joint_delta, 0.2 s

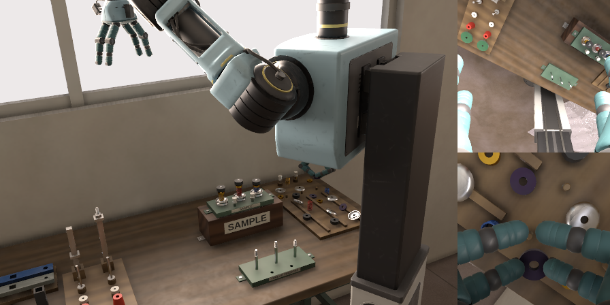R joints 47 71 -101 59 132 -51 -43, 323 -504 58, -4 34 -94, 99 12 0, 4, tips 19 -11 106, 19 9 105, -19 15 109, -19 -15 109. L joints 131 5 -128 43 -40 101 -62, 559 115 606, 0 0 -100, 0 -100 0, 112, tips 19 66 131, 19 -66 131, -19 -66 131, -19 66 131. Torso joints 832. Base. Camera -323 847 777, 57 -73 -37, -80 -59 -5

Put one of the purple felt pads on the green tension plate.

R500502501502500498500499t500501500i500499500m500493496r500506496 L501501500502500499500500 B500500500
